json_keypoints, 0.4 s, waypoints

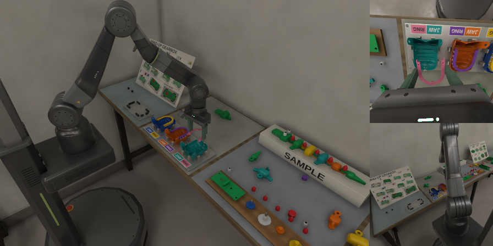R 487 -314 96, 0 0 -100, -12 99 0, 68. Base. Camera -87 -967 815, 49 63 -61, 78 -62 -1
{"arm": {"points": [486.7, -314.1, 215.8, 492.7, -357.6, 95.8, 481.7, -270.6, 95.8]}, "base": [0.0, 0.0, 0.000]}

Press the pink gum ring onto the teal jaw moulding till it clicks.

{"arm": {"points": [464.2, -333.1, 203.8, 464.0, -372.3, 83.9, 463.1, -294.5, 83.7]}}
